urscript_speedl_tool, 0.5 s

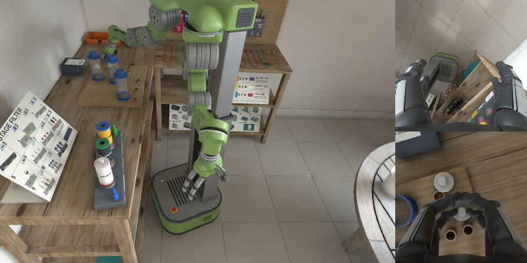R -590 914 1660, -41 91 9, 20 0 98, 0, tips 18 -6 146, 18 7 146, -18 16 146, -18 -14 146. L 83 742 526, 0 100 0, -81 0 -58, 126, tips 18 74 147, 18 -74 147, -18 -74 147, -18 74 147. Base. Camera 965, 5 68 73, 100 -8 0

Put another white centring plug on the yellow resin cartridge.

speedl(in_tool([0.090, -0.044, -0.155, 0.02, -0.05, -0.07]), a=5) # right
rq_move(255) # right
set_thumb([0.000, 0.000, 0.000]) # right
set_index([0.000, 0.000, 0.000]) # right
set_middle([0.000, 0.000, 0.000]) # right
set_ring([0.000, 0.000, 0.000]) # right
speedl(in_tool([0.000, 0.000, 0.000, 0.00, 0.00, 0.00]), a=5) # left
rq_move(0) # left
set_thumb([0.000, 0.000, 0.000]) # left
set_index([0.000, 0.000, 0.000]) # left
set_middle([0.000, 0.000, 0.000]) # left
set_ring([0.000, 0.000, 0.000]) # left
set_base([0.000, 0.000, 0.000])
